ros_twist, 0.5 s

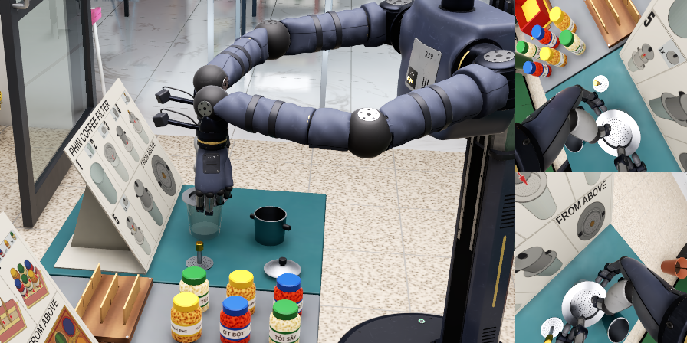R 628 0 108, 14 53 -84, -22 -81 -54, 24, tips 15 26 124, 23 65 125, 6 65 125, -10 40 66, -21 39 60. L 651 85 106, -14 -53 -84, -21 -81 55, 24, tips 15 -26 124, 23 -65 125, 7 -66 124, -10 -40 66, -22 -39 59. Base. Camera 1066 1636 929, -29 -86 -43, -95 31 2

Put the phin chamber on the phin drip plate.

right_twist: {linear: {x: -0.003, y: -0.015, z: 0.000}, angular: {x: 0.00, y: 0.00, z: 0.00}}
right_gripper: {position: 0.027}
right_thumb: {thumb_x: 0.000, thumb_y: 0.000, thumb_z: 0.000}
right_index: {index_x: 0.000, index_y: 0.003, index_z: 0.000}
right_middle: {middle_x: 0.000, middle_y: 0.006, middle_z: 0.001}
right_ring: {ring_x: 0.000, ring_y: 0.000, ring_z: 0.000}
right_little: {little_x: 0.000, little_y: 0.000, little_z: 0.000}
left_twist: {linear: {x: 0.004, y: 0.015, z: 0.000}, angular: {x: 0.00, y: 0.00, z: 0.00}}
left_gripper: {position: 0.026}
left_thumb: {thumb_x: 0.000, thumb_y: 0.000, thumb_z: 0.000}
left_index: {index_x: 0.001, index_y: -0.006, index_z: 0.002}
left_middle: {middle_x: -0.002, middle_y: -0.003, middle_z: 0.002}
left_ring: {ring_x: 0.000, ring_y: 0.000, ring_z: 0.000}
left_little: {little_x: 0.000, little_y: 0.000, little_z: 0.000}
cmd_vel: {linear: {x: 0.000, y: 0.000}, angular: {z: 0.000}}
